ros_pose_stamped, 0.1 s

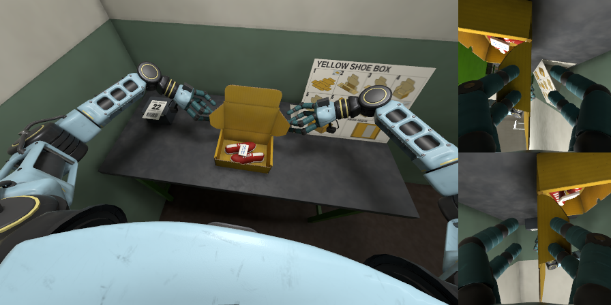R 531 -153 160, 7 81 -58, -99 15 8, 36, tips 18 -27 131, 19 26 131, -19 26 131, -19 -26 131. L 534 154 159, 6 -81 -59, 99 13 -8, 36, tips 19 26 131, 19 -26 131, -19 -26 131, -19 26 131. Base. Camera 120 11 586, 49 8 -87, 16 -99 0
right_pose: {position: {x: 0.5309, y: -0.1530, z: 0.1601}, orientation: {x: -0.565, y: 0.687, z: 0.325, w: 0.321}}
right_gripper: {position: 0.0364}
right_thumb: {thumb_x: 0.0184, thumb_y: -0.0265, thumb_z: 0.1308}
right_index: {index_x: 0.0186, index_y: 0.0260, index_z: 0.1310}
right_middle: {middle_x: -0.0186, middle_y: 0.0258, middle_z: 0.1306}
right_ring: {ring_x: -0.0186, ring_y: -0.0258, ring_z: 0.1307}
left_pose: {position: {x: 0.5337, y: 0.1537, z: 0.1593}, orientation: {x: 0.572, y: 0.683, z: -0.327, w: 0.316}}
left_gripper: {position: 0.0357}
left_thumb: {thumb_x: 0.0185, thumb_y: 0.0261, thumb_z: 0.1309}
left_index: {index_x: 0.0186, index_y: -0.0258, index_z: 0.1307}
left_middle: {middle_x: -0.0186, middle_y: -0.0257, middle_z: 0.1309}
left_ring: {ring_x: -0.0186, ring_y: 0.0262, ring_z: 0.1308}
base: {forward: 0.0000, left: 0.0000, turn_left: 0.000}

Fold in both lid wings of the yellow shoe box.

right_pose: {position: {x: 0.5201, y: -0.1409, z: 0.1610}, orientation: {x: -0.566, y: 0.686, z: 0.326, w: 0.321}}
right_gripper: {position: 0.0366}
right_thumb: {thumb_x: 0.0184, thumb_y: -0.0265, thumb_z: 0.1307}
right_index: {index_x: 0.0186, index_y: 0.0261, index_z: 0.1309}
right_middle: {middle_x: -0.0186, middle_y: 0.0260, middle_z: 0.1306}
left_pose: {position: {x: 0.5221, y: 0.1414, z: 0.1609}, orientation: {x: 0.572, y: 0.680, z: -0.328, w: 0.321}}
left_gripper: {position: 0.0359}
left_thumb: {thumb_x: 0.0185, thumb_y: 0.0267, thumb_z: 0.1309}
left_index: {index_x: 0.0186, index_y: -0.0264, index_z: 0.1306}
left_middle: {middle_x: -0.0186, middle_y: -0.0262, middle_z: 0.1307}
left_ring: {ring_x: -0.0186, ring_y: 0.0262, ring_z: 0.1307}
base: {forward: 0.0002, left: 0.0001, turn_left: 0.000}
